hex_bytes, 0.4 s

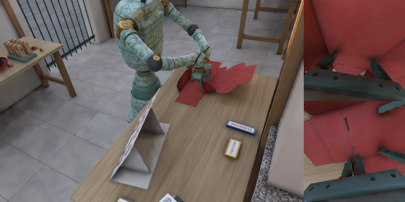R 233 933 1221, 12 99 -6, 49 0 87, 12. L 240 960 1326, -25 86 -45, 87 0 -48, 100. Base. Camera 978, -7 64 76, 99 10 0

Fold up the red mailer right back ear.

58A81172A80E7D77FEE45800800800800800800174800800800
